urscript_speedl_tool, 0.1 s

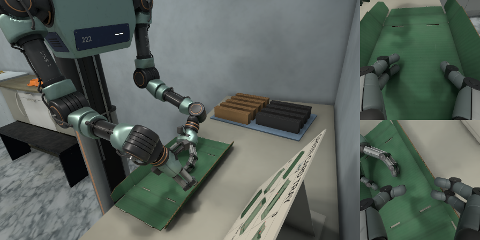R -25 464 572, 41 80 43, 47 22 -85, 43, tips 0 -32 130, 12 31 131, -12 25 129. L -60 526 709, -42 60 -69, -81 9 58, 76, tips 0 47 145, 12 -45 146, -12 -48 147. Base. Camera 547, -4 43 90, 100 9 0

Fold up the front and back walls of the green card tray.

speedl(in_tool([-0.008, 0.068, -0.019, -0.02, -0.12, 0.71]), a=5) # right
rq_move(162) # right
set_thumb([0.000, 0.000, 0.000]) # right
set_index([0.000, 0.000, 0.000]) # right
set_middle([0.000, 0.000, 0.000]) # right
speedl(in_tool([0.083, 0.052, -0.107, 0.11, 0.00, 0.10]), a=5) # left
rq_move(118) # left
set_thumb([0.000, -0.005, -0.026]) # left
set_index([0.000, 0.013, -0.026]) # left
set_middle([0.000, 0.000, 0.000]) # left
set_base([0.000, 0.000, 0.00])
